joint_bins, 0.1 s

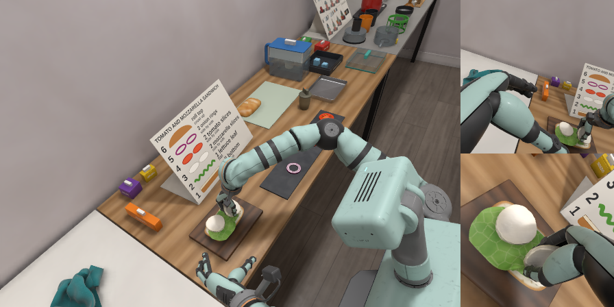R joints 134 38 -107 74 133 -80 80, 627 -20 58, -40 -2 -91, 91 3 -41, 2, tips 14 32 104, 20 48 105, 5 46 105. L joints 26 101 50 137 115 -81 145, 449 208 309, 40 -77 -49, -87 -49 6, 81, tips 13 10 103, 18 -89 104, 3 -89 105. Torso joints 76. Base. Camera 232 410 887, 47 -55 -69, -81 -59 -9

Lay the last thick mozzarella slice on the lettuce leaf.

131 131 125 138 115 137 137 13 128 126 128 128 129 128 128 130 128 128 128 128 128 128 128 128 255 128 128 128 128 128 128 128 128 128 128 128 128 128
